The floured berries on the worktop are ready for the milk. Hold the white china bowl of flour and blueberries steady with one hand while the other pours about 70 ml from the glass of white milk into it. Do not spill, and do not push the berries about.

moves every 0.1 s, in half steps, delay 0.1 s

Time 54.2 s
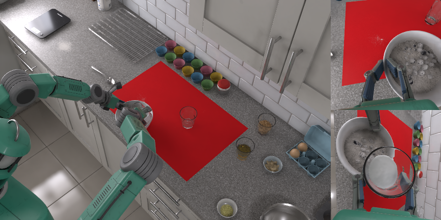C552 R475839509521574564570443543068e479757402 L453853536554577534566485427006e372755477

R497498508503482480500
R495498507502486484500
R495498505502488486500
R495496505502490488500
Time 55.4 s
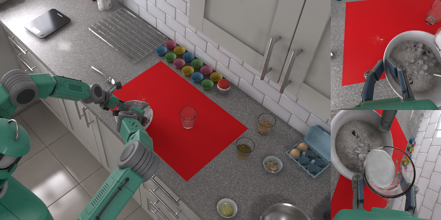C552 R475840514523565572540426554068e477758404 L453853536554577534566485427006e372755476

R494498501503494494500
R494496501501496492500
R496496501501496492500
R496496501503494492500
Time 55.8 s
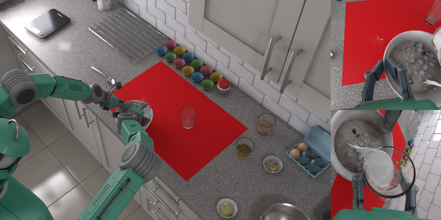C552 R475840515524563574535423554068e477760404 L453853536554577534566486427006e372755476

R494496501503496492500
R494496499503496492500
R494496501503496492500
R496498501503496494500
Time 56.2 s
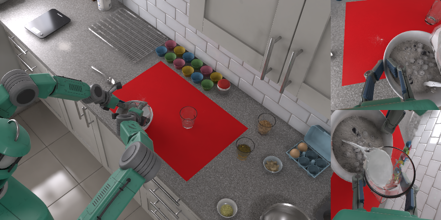C552 R474840515525560576528421554068e478761405 L453853536554577534566485427006e372755477

R494498499503496494500
R494498499503496492500
R494498499503496492500
R494498501503496492500
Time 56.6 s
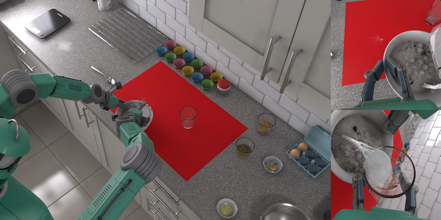C552 R474841516525558578523418553068e479762405 L453853536554577534566485427006e372755477

R496496499503496492500
R494496499503496492500
R494496499503496494500
R494498501503496494500
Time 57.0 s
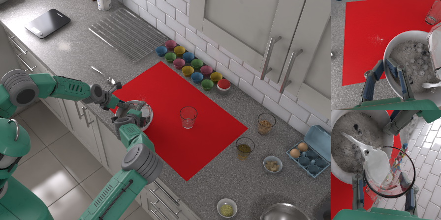C552 R474841516526555580517416552068e479764405 L453853536554577534566485427006e372755477

R494496501503496492500
R494496501503496492500
R494494499503498492500
R494494499503498492500
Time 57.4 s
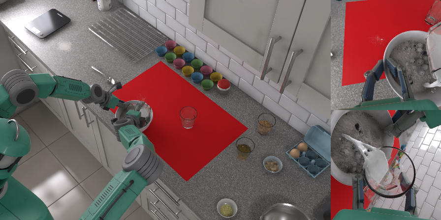C552 R473842517526552581511415551068e480765405 L453853536554577534566485427006e372755477

R494494499503498494500
R494496499503498496500
R496496499503498496500
R496496497
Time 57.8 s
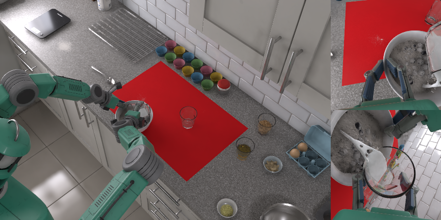C552 R473841517527549583506413549068e480766405 L453853536554577534566485427006e372755477

R499496496497502506500
R501496496494506513500
R503492494491512521500
R503488490488516527500
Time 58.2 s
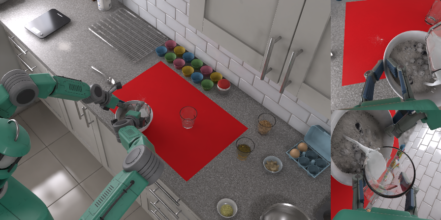C552 R473842517526550582509414550068e480765405 L453853536554577534566485427006e372755477

R504486488488518529500
R502488486490518529500
R500488486492520529500
R500488484492522527500e498492500
